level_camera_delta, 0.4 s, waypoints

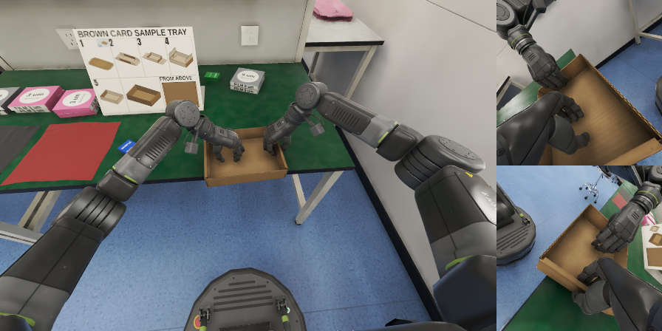R 114 506 419, 19 98 4, -97 19 -15, 4, tips 15 39 123, 20 58 124, 4 58 124, -13 59 120, -27 57 109. L -59 512 392, 1 100 0, -99 1 -15, 30, tips 15 -25 124, 21 -70 125, 4 -70 125, -12 -70 121, -28 -72 109. Base. Head -6 46. Camera 530, 1 82 58, 100 -2 0

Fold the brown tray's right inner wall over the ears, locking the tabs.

R503514499500500491496t503526488i500487495m500494498r501498500l500501500 L500514498499500499501t500501501m500500501r500500500l500500500 E499500
